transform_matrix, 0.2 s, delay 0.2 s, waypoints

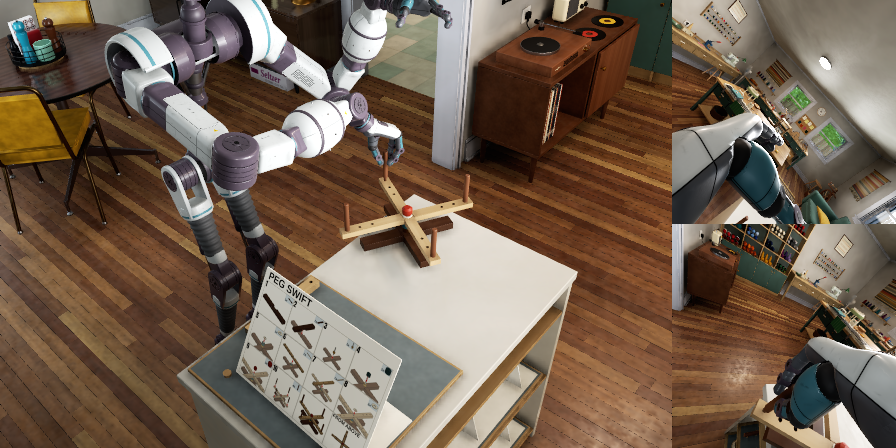R 525 294 171, 1 0 -100, 52 85 0, 5, tips 22 43 153, 34 69 154, 9 69 154. L 518 488 562, 68 -72 -12, -73 -68 -2, 119, tips 21 14 152, 30 -130 154, 6 -130 154. Base. Camera 1613 -1044 1329, -54 55 -64, 74 67 -6
right matrix: -0.854 0.521 0.011 0.525 0.521 0.854 -0.002 0.294 -0.011 0.004 -1.000 0.171; gripper: 0.005; thumb: 0.022 0.043 0.153; index: 0.034 0.069 0.154; middle: 0.009 0.069 0.154
left matrix: 0.065 -0.730 0.681 0.518 -0.105 -0.683 -0.722 0.488 0.992 -0.024 -0.121 0.562; gripper: 0.119; thumb: 0.021 0.014 0.152; index: 0.030 -0.130 0.154; middle: 0.006 -0.130 0.154
base: 0.000 0.000 0.000

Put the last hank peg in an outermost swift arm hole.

right matrix: -0.854 0.521 0.015 0.525 0.521 0.854 0.003 0.294 -0.011 0.011 -1.000 0.160; gripper: 0.000; thumb: 0.023 0.052 0.150; index: 0.033 0.063 0.153; middle: 0.009 0.064 0.152
left matrix: 0.065 -0.731 0.680 0.519 -0.107 -0.682 -0.723 0.488 0.992 -0.026 -0.123 0.562
